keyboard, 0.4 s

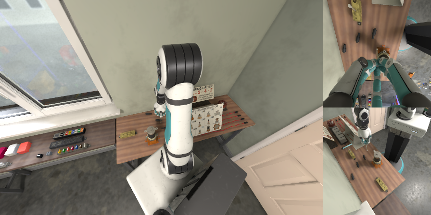R -4 700 518, 0 100 0, -56 0 -83, 5, tips 0 -10 146, 10 -3 147, 6 9 146, -7 9 146, -10 -3 147. Base. Camera 1008, 0 76 64, 100 0 0

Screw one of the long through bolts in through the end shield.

> a28 r23 s52 q24 x5 index -1 1 -1 middle 0 1 1
